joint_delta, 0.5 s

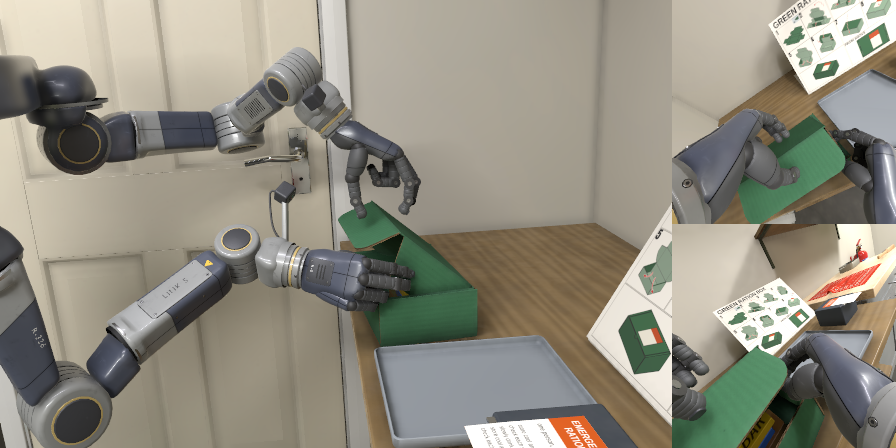R joints -47 21 8 90 -69 -64 129, 588 -11 922, 88 30 -36, 38 -91 16, 0, tips 14 39 124, 24 54 126, 6 52 125, -10 43 56, -22 42 51. L joints 29 89 -71 91 58 -83 60, 574 69 1008, 3 -13 -99, -100 1 -4, 48, tips 15 -15 125, 24 -79 126, 7 -79 125, -10 -40 66, -22 -39 60. Torso joints 504. Base. Camera 472 -860 1247, 3 96 -27, 100 -5 -6

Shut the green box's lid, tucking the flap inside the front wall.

R505492501503506509493505t500497501i500504500m500503500r500499500l501499500 L496483483512472497537499t500500500i500500500m500499500r500500500l500500500 B500500500
